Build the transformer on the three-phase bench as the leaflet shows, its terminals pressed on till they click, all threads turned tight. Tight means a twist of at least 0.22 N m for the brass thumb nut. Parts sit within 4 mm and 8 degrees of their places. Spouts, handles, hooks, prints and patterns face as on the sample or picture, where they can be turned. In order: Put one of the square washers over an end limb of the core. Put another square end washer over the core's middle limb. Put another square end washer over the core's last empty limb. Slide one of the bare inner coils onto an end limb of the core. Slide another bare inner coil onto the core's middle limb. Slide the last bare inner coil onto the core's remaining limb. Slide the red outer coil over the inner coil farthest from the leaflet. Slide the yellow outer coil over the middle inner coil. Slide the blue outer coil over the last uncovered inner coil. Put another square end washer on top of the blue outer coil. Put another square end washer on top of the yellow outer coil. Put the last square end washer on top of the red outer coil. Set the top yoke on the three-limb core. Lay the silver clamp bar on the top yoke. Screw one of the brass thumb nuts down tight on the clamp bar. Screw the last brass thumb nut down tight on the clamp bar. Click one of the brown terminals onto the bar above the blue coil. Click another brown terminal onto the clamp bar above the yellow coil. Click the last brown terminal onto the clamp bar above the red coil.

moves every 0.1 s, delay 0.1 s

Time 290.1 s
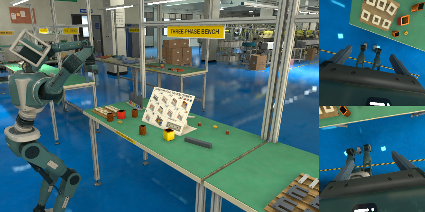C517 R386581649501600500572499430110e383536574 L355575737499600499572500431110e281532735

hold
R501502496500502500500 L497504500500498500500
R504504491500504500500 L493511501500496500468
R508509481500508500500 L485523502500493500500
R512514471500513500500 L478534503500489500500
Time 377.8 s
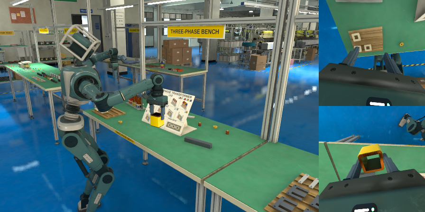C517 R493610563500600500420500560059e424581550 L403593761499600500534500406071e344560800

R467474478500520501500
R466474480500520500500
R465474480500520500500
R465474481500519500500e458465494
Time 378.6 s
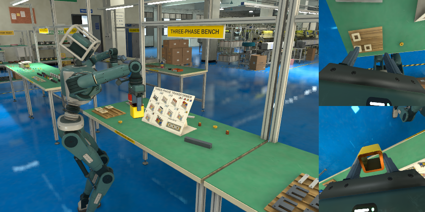C517 R467591547500600500460500592059e395556542 L403593761499600500534500406071e344561800

hold
R500499500
hold
B499500503
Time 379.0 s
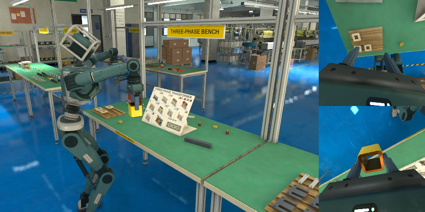C517 R466590547500600500463500593059e393554543 L403592761499600500534500406071e344561800

B498501510
B496502521
B494503533
B491503544
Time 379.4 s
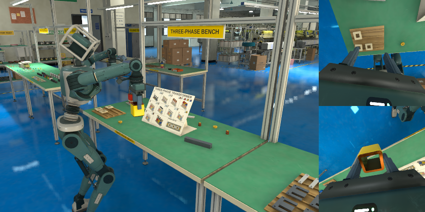C517 R470590551500600500459500591059e396554544 L398593763499600500538500407071e339561800

B489503553
B488504560
B486505567
B485505573
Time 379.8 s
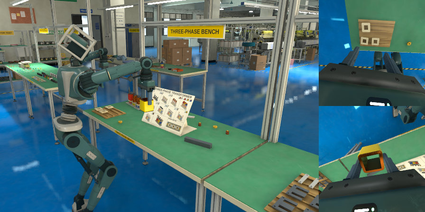C517 R482590571500600500445500584059e409554551 L378592769499600500552500415071e315561796

B484505578
B484505582
B483505583
B483505583
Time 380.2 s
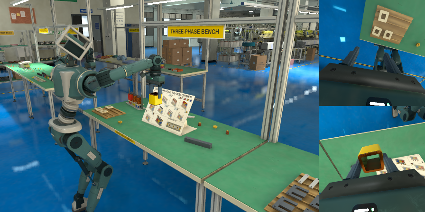C517 R493590602500600500427500569059e426554566 L347593771499600500570500429071e281561784

B484505581
B485505578
B485505574
B486505567
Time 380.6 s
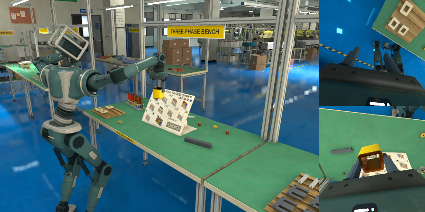C517 R497590636500600499413500550059e441554585 L315593766500600499585500447071e248561763

B488504560
B490503552
B491503543
B493502533
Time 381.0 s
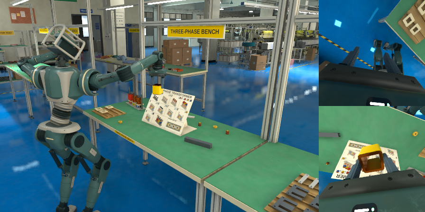C517 R495590660500600500406500535059e448554602 L294593758500600499592500462071e227561742

B496502522
B498501511
B500500506
B502498511
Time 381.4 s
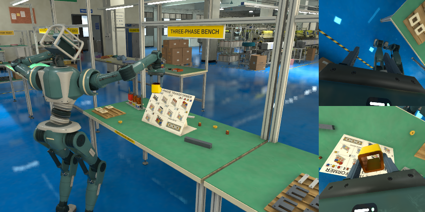C517 R493590668500600500404500529059e450554609 L287593754500600499594500467071e219561732

B504497522
B506496534
B508494544
B510493554
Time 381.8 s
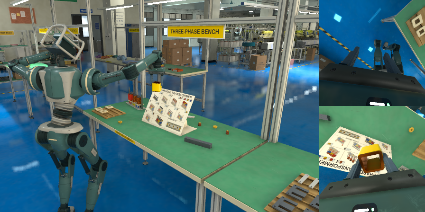C517 R494590681500600500403500522059e454554617 L282592752500600499597500474071e217561727

B511492562
B512492569
L499500500 B513491574
B514491578
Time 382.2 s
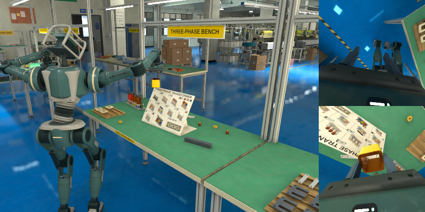C517 R491590715500600500400500504059e464554643 L270593745500600499600500492071e210561710

B515490581
B515490583
B515490582
B514491580
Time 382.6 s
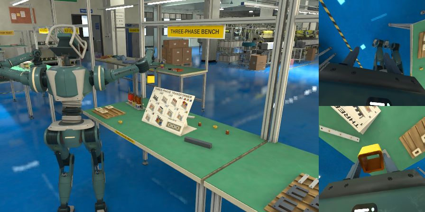C517 R478590756500600500402500480059e469554679 L256592733500600499599500516071e207561685

B513491577
B513491572
B512492565
B510493557
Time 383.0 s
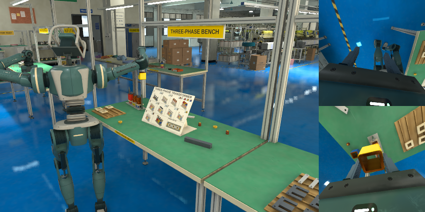C517 R458590790500600500409500459059e465554714 L246592719500600499593500537071e209561661

B508494549
B507495539
B505496528
B503498518
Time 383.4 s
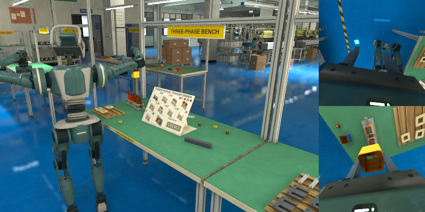C517 R442590809500600500415500448059e459554736 L241592710500600499587500549071e213561646

hold
hold
hold
hold
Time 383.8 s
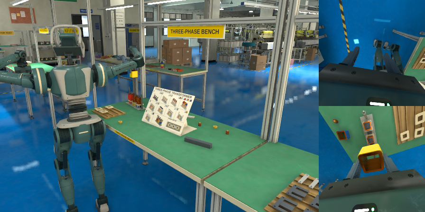C517 R439590811500600500416500446059e457554740 L241592708500600499586500551071e214561643

hold
R500499500
R500505499e500496496
R501514499e499491492
R501526498e500492490
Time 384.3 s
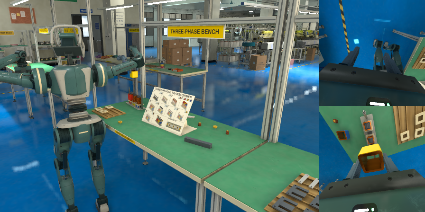C517 R440591811500600500416500446059e457554740 L241592709500600499586500551071e214560643

R502536497e502499491
R503543497501501500500e504505493
R503546497e503505495
R502545497
